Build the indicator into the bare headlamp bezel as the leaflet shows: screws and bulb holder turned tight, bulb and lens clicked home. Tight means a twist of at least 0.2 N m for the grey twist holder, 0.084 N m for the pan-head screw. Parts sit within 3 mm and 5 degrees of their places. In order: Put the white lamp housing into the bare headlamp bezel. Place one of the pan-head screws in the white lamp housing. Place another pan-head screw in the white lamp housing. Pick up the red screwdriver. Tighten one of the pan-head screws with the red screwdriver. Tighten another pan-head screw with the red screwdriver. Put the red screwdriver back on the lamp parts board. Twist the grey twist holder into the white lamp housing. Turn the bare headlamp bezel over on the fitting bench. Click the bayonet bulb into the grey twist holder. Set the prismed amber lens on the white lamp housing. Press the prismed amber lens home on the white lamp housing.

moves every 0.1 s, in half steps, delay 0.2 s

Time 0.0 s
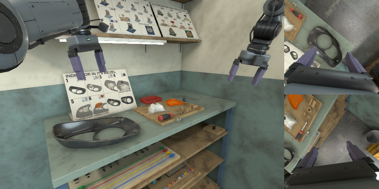C516 R611529416485596522598518488094e613386392 L456513384516599505454512412094e450488297

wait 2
Le483498506
Le471498508
Le469496510
Le475496509
hold
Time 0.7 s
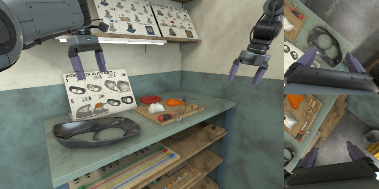C516 R611529416485596522598518488094e613387392 L456513384516599505454512412094e445488299

hold
hold
B501497500
B504489500
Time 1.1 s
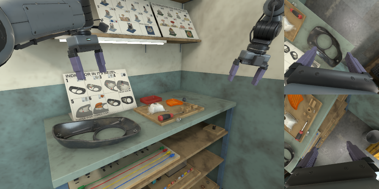C516 R611529416485596522598518488094e613386392 L456513384516599505454512412094e444487299

B508477500
B512466500
B515456500
B518448500
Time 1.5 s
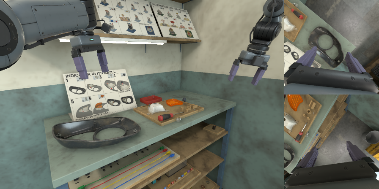C516 R615529421485596522598518488094e618387400 L460513390516599505454512412094e449487307

B519443500
B520441500
B520441500
B520443500
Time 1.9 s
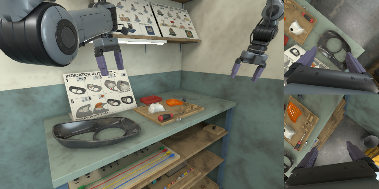C516 R630529441485596522598518488094e633387421 L475513410516599505454512412094e464487328

B518448500
B515456500
B512466500
B508476500
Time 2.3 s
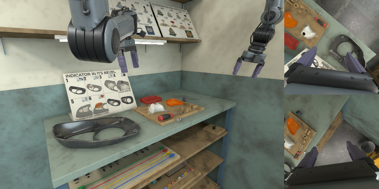C516 R646528464485596522598518488094e648387440 L491513433516599505454512412094e479487348

B504488500
hold
hold
hold
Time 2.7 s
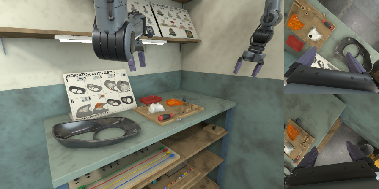C516 R651528470485596522598518488094e652386446 L496513439516599505454512412094e483487353

hold
hold
hold
R500504500 L500504500
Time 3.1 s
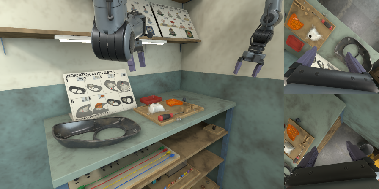C516 R650529469485596522598518488094e652387446 L495513438516599505454512412094e482487353

R500516500e500516500 L500516500e500516500
R500532500e500532500 L500532500e498534500
R500544498e500544500 L500544498e500544500
R500550500e502550500 L500550500e504544497
R500550500e502550500 L500550500e504542497
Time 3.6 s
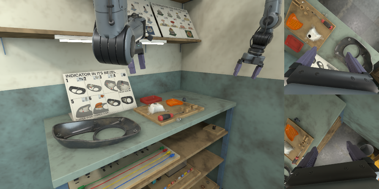C516 R650534470485596522598518488094e652393446 L495519438516599505454512412094e483494353

R500542500e500542500 L500544500e500540500
R500540502e500540500 L500540500e500540500
R500540502e500542500 L500540500e500540500
R500540500e500540500 L500540500e500540500
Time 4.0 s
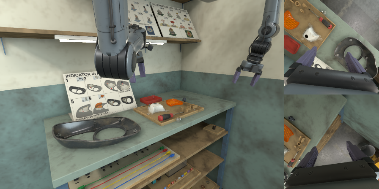C516 R650545470485596522598518488094e652403446 L495530438516599505454512412094e483503353

R500538500e498538500 L500538500e500540500
R500534500e498536500 L500536500e498540502
R500526500e496528499 L500528500e495540505
R500514500
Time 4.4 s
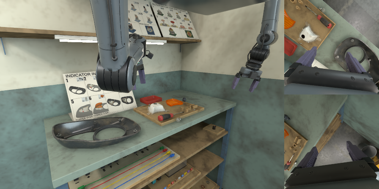C516 R650553470485596522598518488094e652412446 L495538438516599505454512412094e483512353

R500504500
hold
hold
L500502500
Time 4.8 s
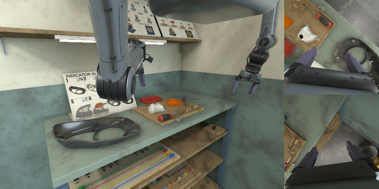C516 R650555470485596522598518488094e652413446 L495540438516599505454512412094e482514353

hold
Le509502496
Le519504492
Le525504491
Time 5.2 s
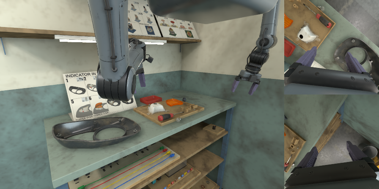C516 R650556470485596522598518488094e652413446 L495540438516599505454512412094e483515353

Le527504490
R496498501502498500500 L500500500500502500500e523502493
R483496506504492501500 L500500500503510504500e511500496
R464492512511484502500 L503500504506522507500
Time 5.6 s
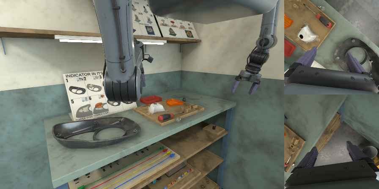C516 R650556470485596522598518489094e652413446 L495540438516599505454512412094e489515351

R437486523519474502500 L504498507508538511500
R418480529525464501500 L504496511511552514500
R407476532529458502500 L507496515514562518500
R401474533531458502500 L507496515514566519500
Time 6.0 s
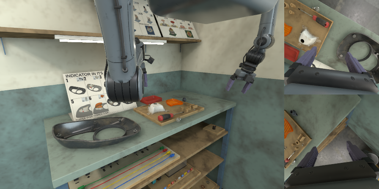C516 R634552475477592533597519515094e651412446 L496540440509599508426512433094e488515351

R400474531529458502500 L507496515516566519500
R400474531529456504500 L507496515516568519500
R400476531529456504500 L511496514514568519500
R402476529529458502500 L512496516514568519500
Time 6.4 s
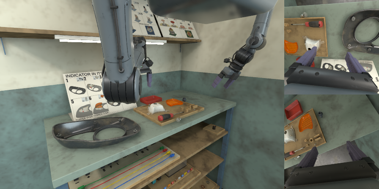C516 R615547481465584542588514545094e652414446 L497539443501599516404505474094e487516350

R404474530529460502500 L510494518516568519500
R414476526525462503500 L510494516516566519500
R440484517519472502500 L511496514514566518500
R463490510511484502500 L512496516514568518500
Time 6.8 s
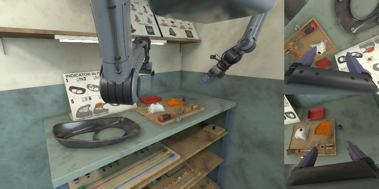C516 R593541487448573545568502574094e653419447 L500538447497596529406487531094e485516348

R484496503504494501500 L513494516516568519500
L513494516516566519500
R500500500 L513496516514566519500
L513496516515568521500
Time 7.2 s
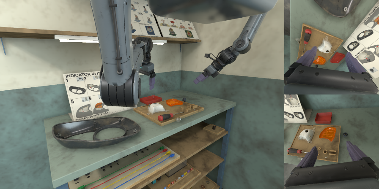C516 R589540488446571545564500577094e653420447 L502537450501592539431472567094e487517346

L512500516517566521500
L512504516519564523500
L512506518520564527500
L510510520522562528500
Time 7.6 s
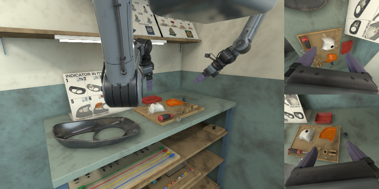C516 R590540488446571545564500577094e653420447 L505537454508587548478454586094e487517345

L510514520524562528500
L508518521525560530500
L510518520527558531500e401476515
L508520521527558531500e411472512
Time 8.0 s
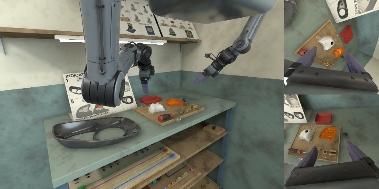C516 R589540488446571545564500577094e653420447 L508540459515579559536440571094e470515348

L510522520527558531500
L510522520529558531500
L510520520529560531500
L510520518527560531500
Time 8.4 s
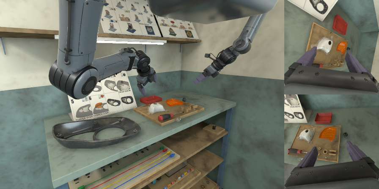C516 R589540488446571545564500577094e653420447 L510544463523572566571442539094e452508351

L512520520527558531500
L514522518528558529500e477474525
L512522516529558531500e483474528
L510522516527558531500e485470536
